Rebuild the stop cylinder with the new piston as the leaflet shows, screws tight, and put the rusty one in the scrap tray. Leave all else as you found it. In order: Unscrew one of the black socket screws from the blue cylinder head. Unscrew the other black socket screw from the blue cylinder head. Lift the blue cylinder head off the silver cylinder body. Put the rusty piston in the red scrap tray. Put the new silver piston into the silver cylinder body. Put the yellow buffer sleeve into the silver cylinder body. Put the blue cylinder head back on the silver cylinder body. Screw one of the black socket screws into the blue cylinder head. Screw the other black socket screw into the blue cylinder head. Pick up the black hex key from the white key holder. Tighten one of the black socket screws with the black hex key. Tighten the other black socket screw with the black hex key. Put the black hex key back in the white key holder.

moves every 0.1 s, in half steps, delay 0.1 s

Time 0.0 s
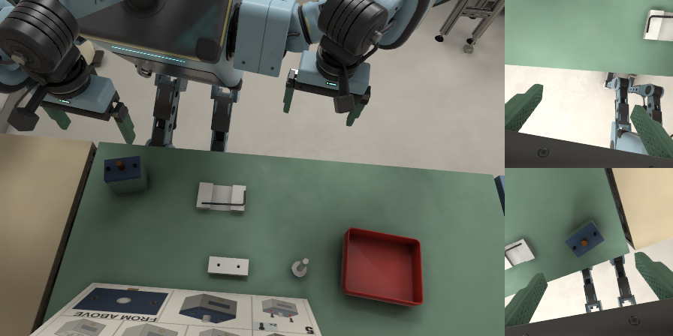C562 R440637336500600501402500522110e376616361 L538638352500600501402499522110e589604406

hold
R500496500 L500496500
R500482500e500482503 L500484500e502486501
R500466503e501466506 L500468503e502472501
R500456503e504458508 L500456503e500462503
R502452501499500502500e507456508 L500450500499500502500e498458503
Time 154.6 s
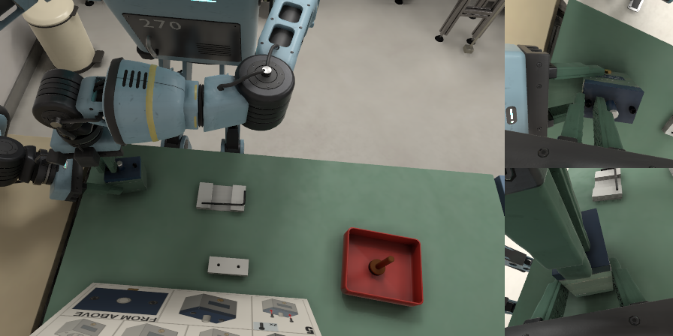C562 R439680334580558514517501401048e343640384 L435666335500600500598500520013e511617345

L500500500500384502500e500496500
L500500502500384502500
L500500500498384502500
L500500500498384502500e500498500
L500500500500384502500
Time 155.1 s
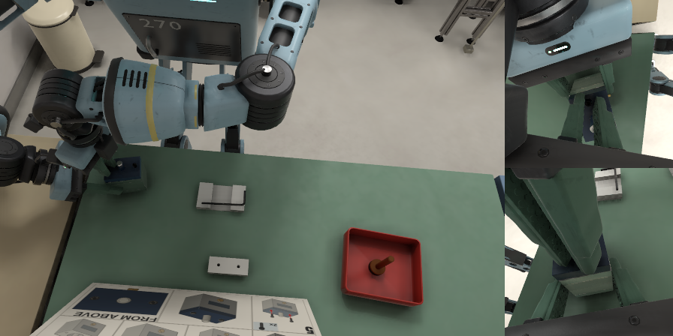C562 R439680334580558514517501401048e343640384 L435666335500600500525500597013e511616345

L500500500500384502500
L500500500500384502500e500498500
L500500500498384502500
L500500500498382502500
L500500500500384502500e500496500
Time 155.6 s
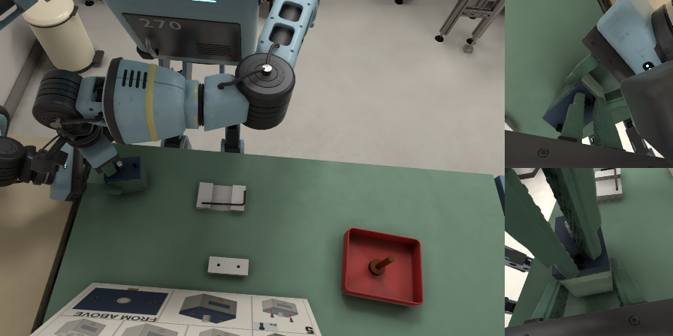C562 R439680334580558514517501401048e343640384 L435666335500600500424500565013e511616345

L500498500500384502500
L500498500498384502500
L500500500498384502500e500498500
L498500500500384502500
L500500500500384502500
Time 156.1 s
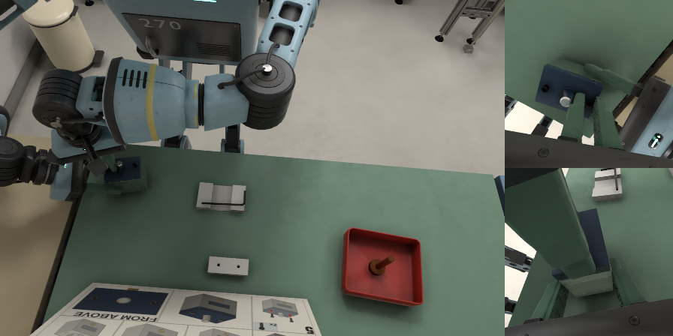C562 R439680334580558514517501401048e343640384 L435666335500600500408500461013e511615345

L500500500498384502500e502496500
L500500500498398502500
L500500500500442502500
L500500500500484500494
L500500500
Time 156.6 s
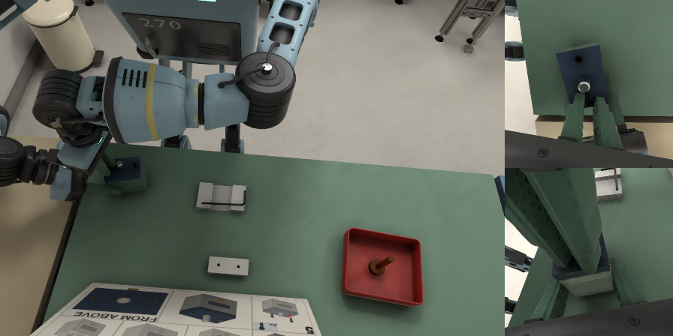C562 R439680334580558514517501401048e343640384 L435666335500600500475500403013e511615345

hold
hold
L500500502500514500500
L500500502500560500500
L500500502502600498500e500498500
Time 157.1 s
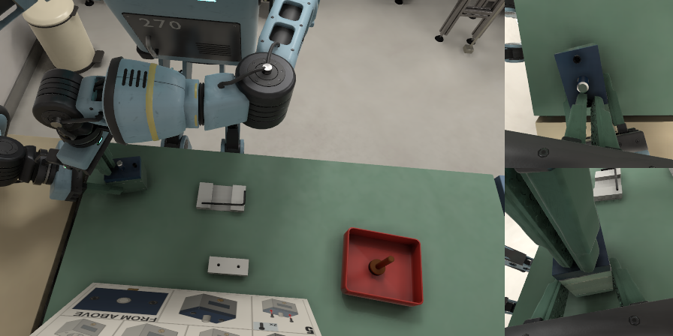C562 R439680334580558514517500401048e343640384 L435666335500600500466500406008e511615345

L500500502502614498500
L500500502502616498500
L500500502502618498500e498500500
L500500502502618498500
L500500502502618498500
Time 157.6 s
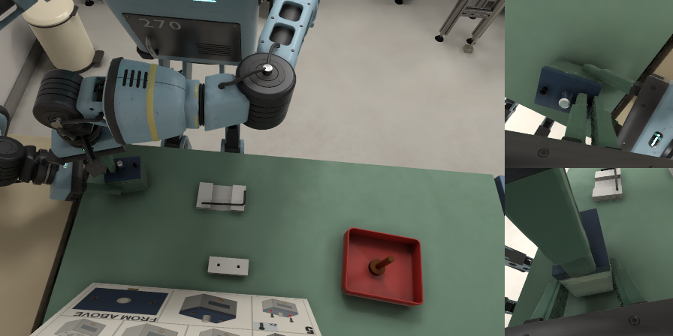C562 R439680334580558514517500401048e343640384 L435666335499600500401499486008e511616345

L500500502502618498500e498500500
L500500502500616498500
L500500502500618498500
L502500502502618496500
L502500502502616496500e498496502
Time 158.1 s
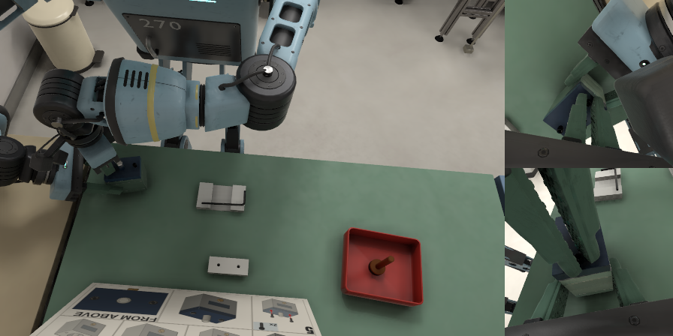C562 R439680334580558514517500401048e343640384 L435666335499600500444500583007e511616345

L500500502500616498500
L500500500500618498500
L500500500502616498500
L500500502502618498500e500496500
L500500502500616498500
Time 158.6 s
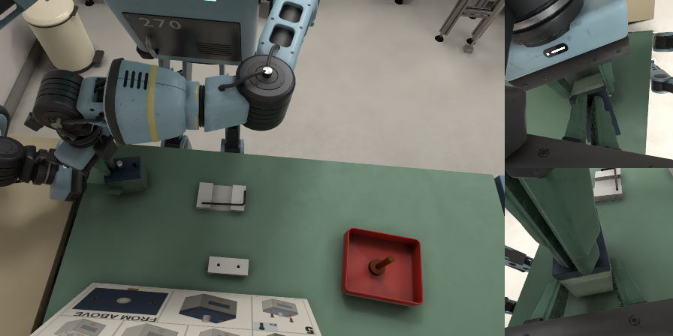C562 R439680334580558514517501401048e344640384 L435666335499600500550500587007e511617345

L500500502500616498500
L500500502502618498500
L500500500502616498500
L500500500500616498500e500494500
L500500502500616498500
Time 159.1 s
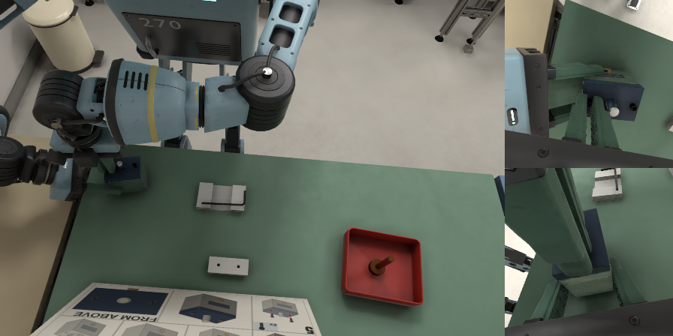C562 R439680334580558514517501401048e343640384 L435666335500600501600500494007e511617345

L500500502500618498500
L500500500502618498500
L500500500502616498500e500498500
L500500500502602498500
L500500502500556500500
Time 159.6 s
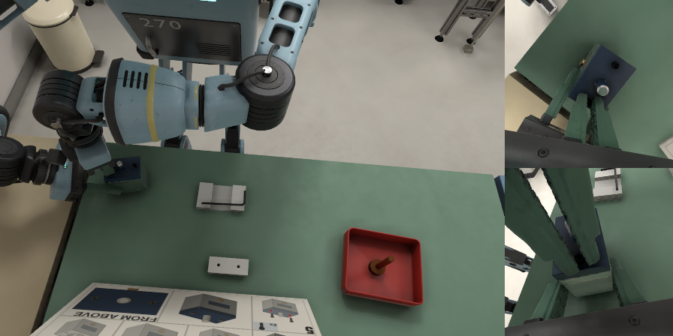C562 R439680334580558514517501401048e343640384 L435666335500600500539500408007e511616345

hold
hold
L500500502500500500506
hold
hold
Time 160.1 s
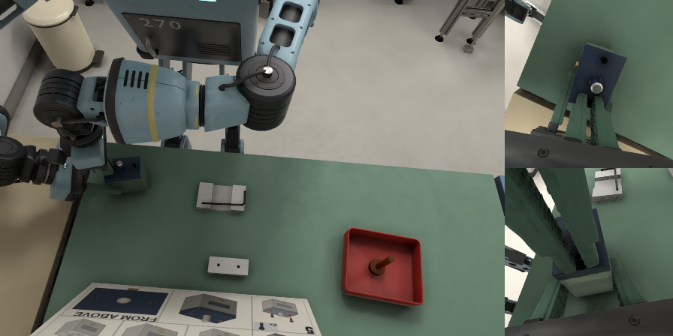C562 R439680334580558514517500401048e343640384 L435666335499600500524500403013e511617345

hold
L500500498502498500500
L500500498500464500500
L500500500500416500500e498496500
L500500500500390502500
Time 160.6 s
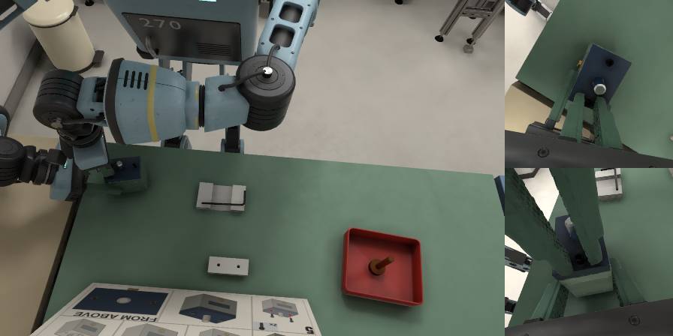C562 R439680334580558514517501401048e343640384 L435666335500600500543500410013e511617345

L500498500498384502500
L500500500498384500500e500498502
L500500500500384500500
L500500500500384502500
L500502500498384502500e502498500
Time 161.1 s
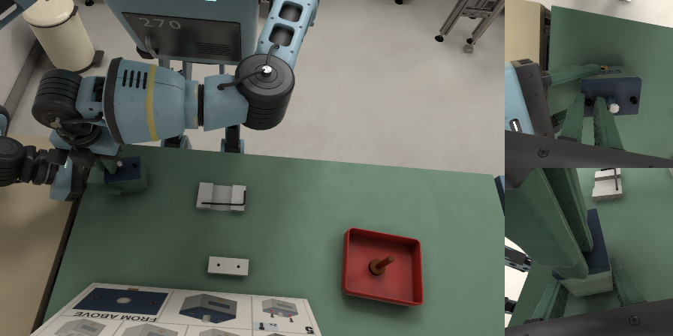C562 R439680334580558514517501401048e344640384 L435666335500600501600500498013e511616346

L500500500498384502500
L500498500500384502500e500496500
L500500500500384502500
L500500498498384500500
L500502500500386500500e498496500
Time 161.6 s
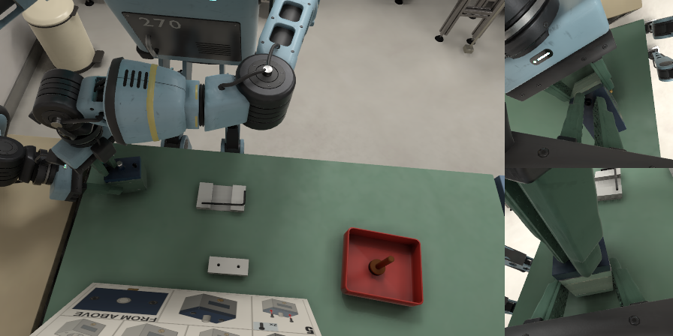C562 R439680334580558514517501401048e344640384 L435666335500600500546500589013e511616345

L500500500500384502500
L500498500498384502500
L500500500498384502500e500498500
L500502500500382502500
L500500500500382502500
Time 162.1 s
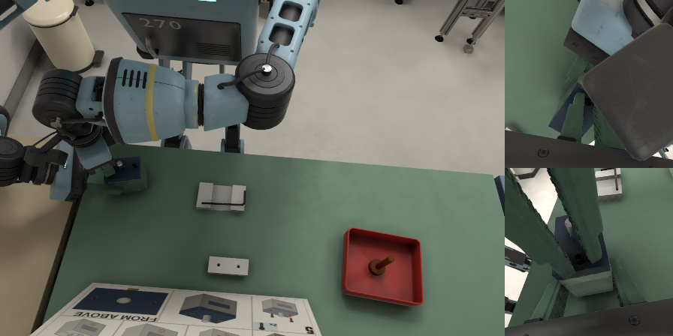C562 R439680334580558514517501401048e343640384 L435666335500600500440500580013e511616345

L500500500498384502500e500496500
L500500500498386500500
L500498500500386502500
L500500502500384502500e502496500
L502500500498384502500
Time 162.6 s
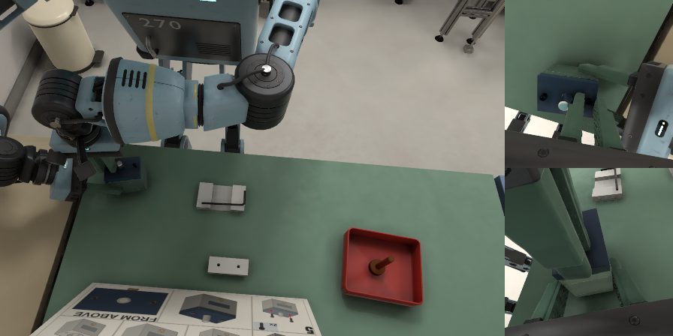C562 R439680334580558514517501401048e344640384 L435666335500600501402500482013e511616345

L500500500498384502500
L500500500498384502500e500498500
L500500500498384502500
L500500500500418502500
L500500500500466500494
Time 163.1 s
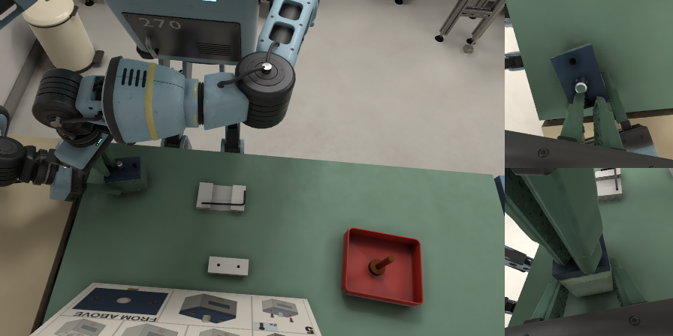C562 R439680334580558514517501401048e344640384 L435666335500600500469500405013e511615345

hold
hold
hold
L500500502500502500500
L500500502502536500497e500496500
L500500502502584500500
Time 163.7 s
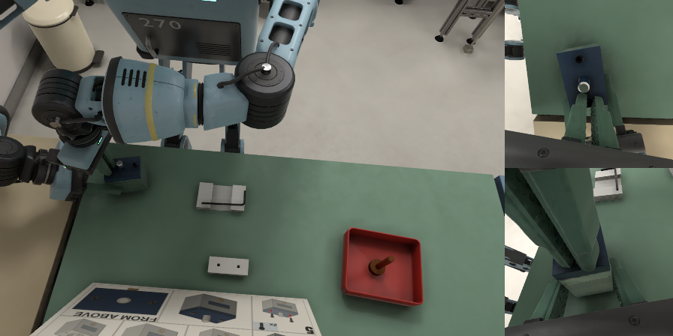C562 R439680334580558514517500401048e343640384 L435666335501600500476500403008e511615346

L500500502502610498500
L500500502502616498500
L500500502502618498500e500498500
L500500502502618498500
L500500502502620496500
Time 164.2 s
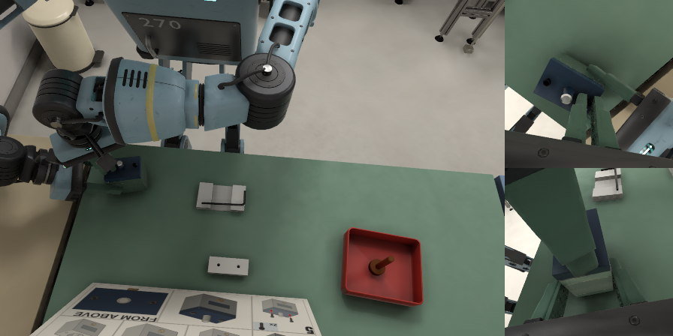C562 R439680334580558514517500402048e343640384 L435666335500600500407500464007e511615345

L500500502502618496500
L500500502502616498500e500498500
L502500502502616498500
L502500502502618496500
L502500502502618496500
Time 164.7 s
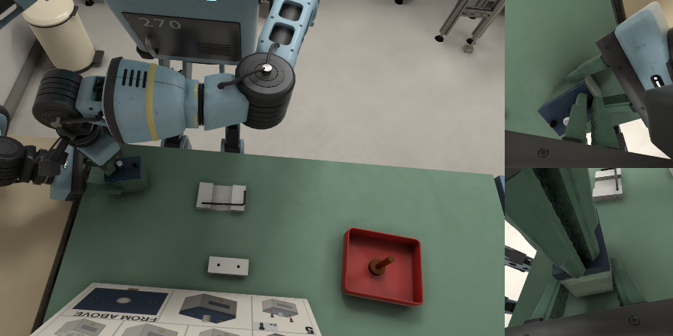C562 R439680334580558514517500402048e344640384 L435666335500600500427500568007e511616345

L502500502502618498500e500496498
L502500502502620498500
L502500502502618496500
L502500500502616496500
L502500500502618498500e500498500
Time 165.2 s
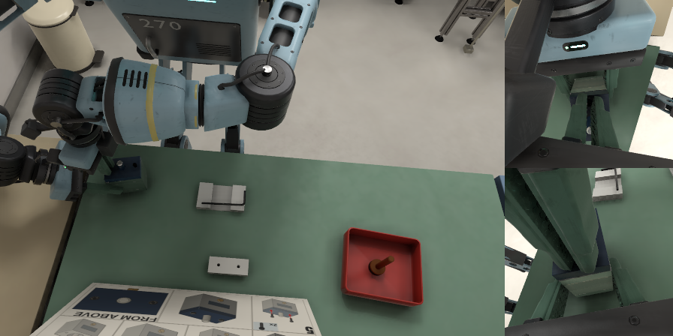C562 R439680334580558514517501402048e343640384 L435666335500600500529500596007e511616345

L502500500502618498500
L502500500500616498500
L502500500500616498500
L500500500502616496500e498496502
L500500500502616496500
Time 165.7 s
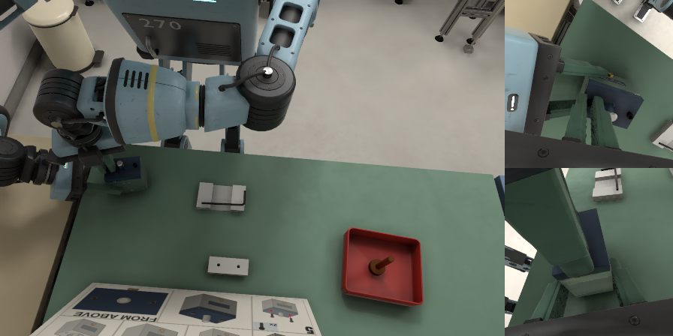C562 R439680334580558514517501402048e343640384 L435666335500600500599500515007e511617345

L500500500502616498500
L500500500502616498500e502498500
L500500500502616498500
L500500500502614500500
L500500500502580500500
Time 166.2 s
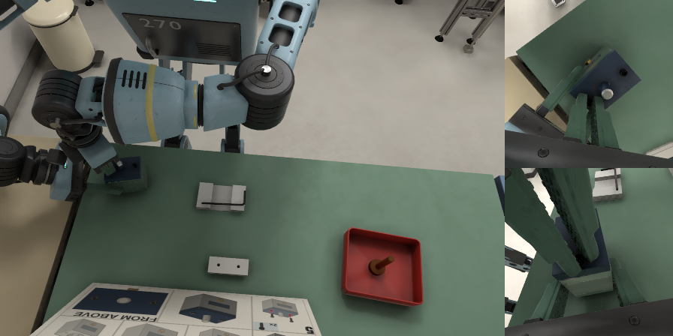C562 R439680334580558514517501401048e343640384 L435666335501600500557500418007e511616345

L500500500500534500500
hold
hold
L500500502500498500506
hold
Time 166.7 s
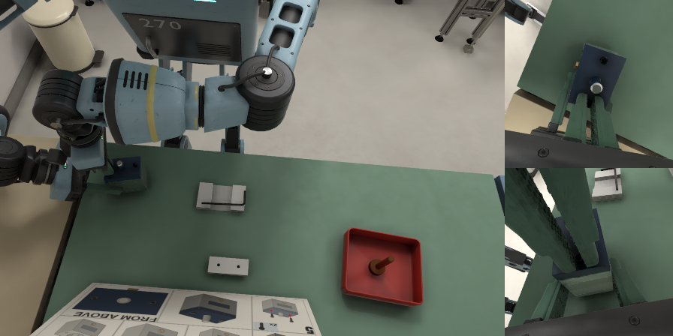C562 R439680334580558514517501401048e343640384 L435666335500600500524500403007e511617345

hold
hold
L498500498500486500500
L498500498500442500500e498494502
L500500500498402502500
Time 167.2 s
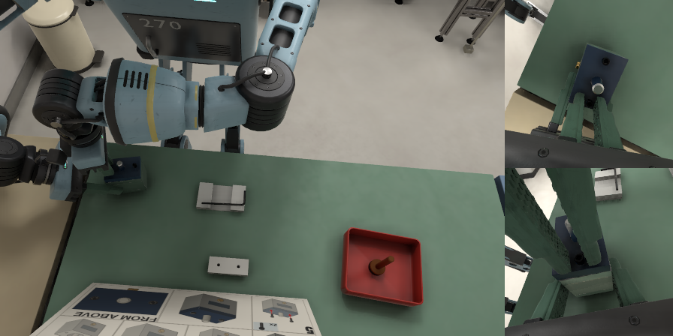C562 R439680334580558514517501401048e343640384 L435666335500600500529500404013e511617345

L502500500498384502500
L502500500500384502500e500498498
L500500500498386502500
L500500500498384500500
L498500500500384502500e498496502
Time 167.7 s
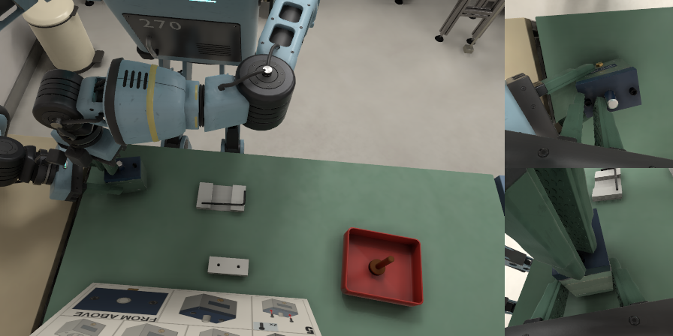C562 R439680334580558514517501401048e343640384 L435666335500600500597500476013e511616345

L498500500498384502500
L500500500498384502500
L500502500500384502500e500500500
L502500498498382502500
L500498500498384502500
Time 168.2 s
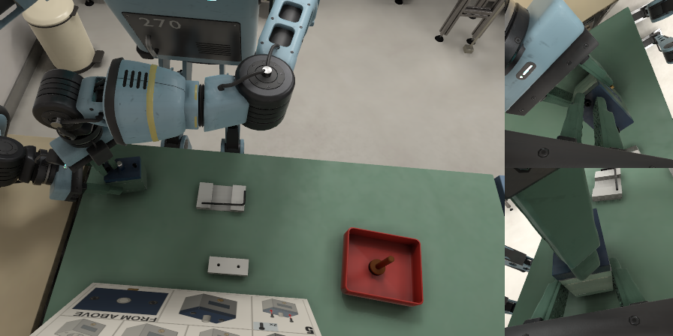C562 R439680334580558514517501401048e344640384 L435666335500600501564500577013e511616346

L500500502500384502500e498498500
L500500500500384502500
L500500500498384502500
L500500500498384502500e498496500
L500500500500384502500
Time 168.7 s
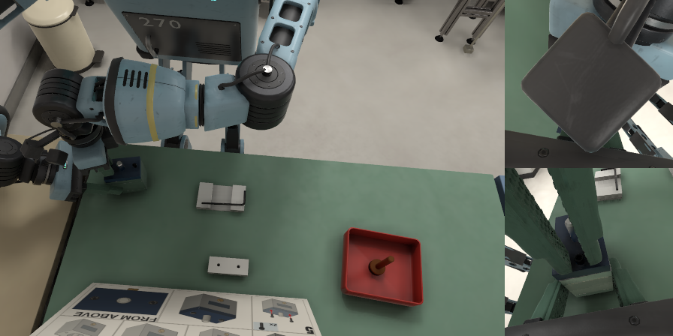C562 R439680334580558514517501401048e344640384 L435666335500600500460500591013e511616346

L500500500500384502500
L500500500498384502500e502496500
L500500500498384502500
L500500500500386502500
L500500500500384502500e500498500
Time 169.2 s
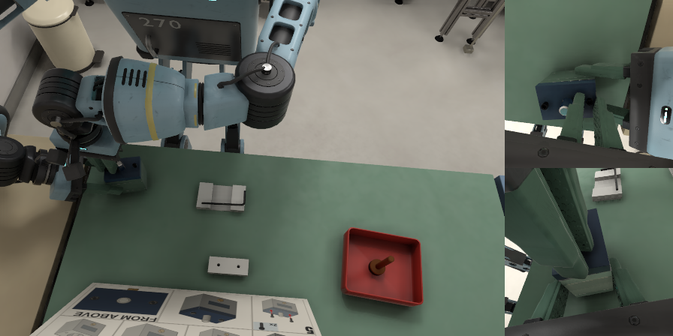C562 R439680334580558514517501401048e344640384 L435666335500600500400500504013e511616346

L500500500498384502500
L500500500498386502500
L500500500498384502500e500496500
L500500500498398502500
L498500500500442502500
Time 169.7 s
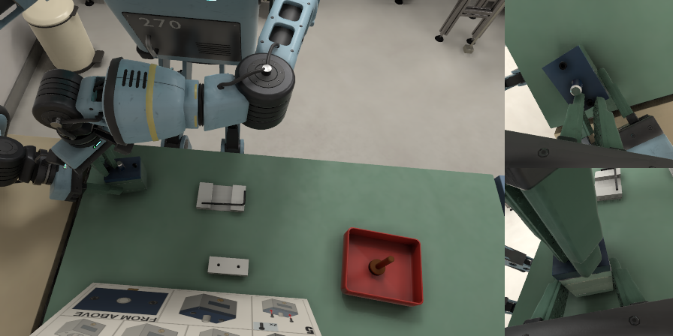C562 R439680334580558514517501401048e344640384 L435666335501600500452500412013e511615346

L500500500500484500493
hold
L500500500500500500500
hold
L500500502500516500500
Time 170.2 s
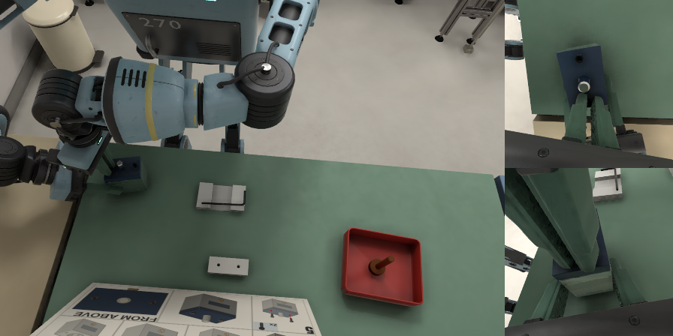C562 R439680334580558514517501401048e344640384 L435666335500600500476500403007e511615346

L500500502502560500500
L500500502502598498500e500498500
L500500502502614498500
L500500502502616498500
L500500502502616498500
